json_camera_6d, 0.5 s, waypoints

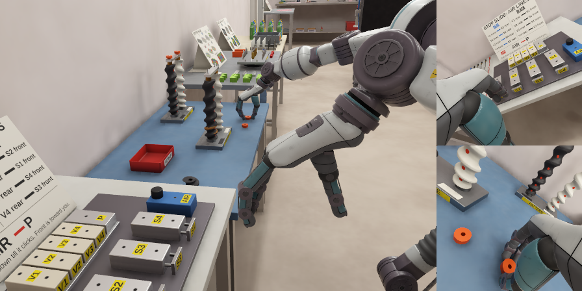R 154 -153 1936, 3 92 40, -99 -2 13, 24, tips 22 34 153, 34 79 154, 9 79 155. L 120 101 595, 4 92 40, 100 -3 -2, 119, tips 22 14 152, 30 -130 154, 6 -130 154. Base. Camera 664, -4 -92 -40
{"right": {"position": [0.154, -0.153, 1.936], "rotation": [-0.123, 0.401, -0.908, -0.992, -0.019, 0.126], "gripper": 0.024, "thumb": [0.022, 0.034, 0.153], "index": [0.034, 0.079, 0.154], "middle": [0.009, 0.079, 0.155]}, "left": {"position": [0.120, 0.101, 0.595], "rotation": [0.003, -0.398, 0.918, 0.999, -0.034, -0.018], "gripper": 0.119, "thumb": [0.022, 0.014, 0.152], "index": [0.030, -0.130, 0.154], "middle": [0.006, -0.130, 0.154]}, "base": [0.000, 0.000, 0.000]}

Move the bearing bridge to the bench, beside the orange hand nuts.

{"right": {"position": [0.153, -0.186, 1.923], "rotation": [-0.123, 0.400, -0.908, -0.992, -0.019, 0.126], "gripper": 0.049, "thumb": [0.022, 0.021, 0.153], "index": [0.033, 0.093, 0.154], "middle": [0.009, 0.094, 0.155]}, "left": {"position": [0.120, 0.101, 0.595], "rotation": [0.003, -0.397, 0.918, 0.999, -0.034, -0.018], "gripper": 0.119, "thumb": [0.022, 0.014, 0.152], "index": [0.030, -0.130, 0.154], "middle": [0.006, -0.130, 0.154]}, "base": [0.000, 0.000, 0.000]}
